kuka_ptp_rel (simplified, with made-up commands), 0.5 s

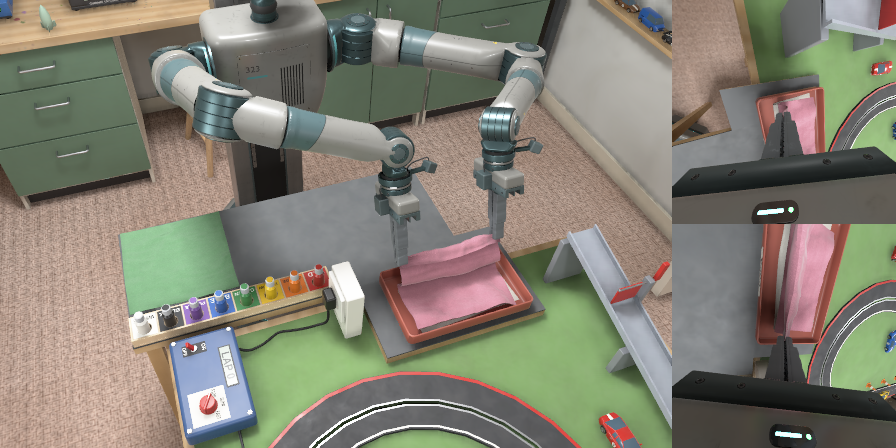R joints 113 -3 -112 83 -86 68 -5, 668 126 113, 37 0 -93, 93 -1 37, 2. L joints 90 58 -80 106 77 -85 -43, 669 365 111, 36 -1 -93, 93 0 36, 2. Torso joints 560. Camera 1376 -290 1130, -62 23 -75, 33 94 1

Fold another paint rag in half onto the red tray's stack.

R: PTP_REL {A1 -0.46, A2 -0.93, A3 -0.55, A4 -5.57, A5 1.65, A6 0.07, A7 -4.64}
R: GRIP(1.4)
L: PTP_REL {A1 1.39, A2 -2.57, A3 -1.41, A4 -4.96, A5 -0.15, A6 0.99, A7 -2.69}
L: GRIP(1.9)
SET_torso({t1 -3.0})
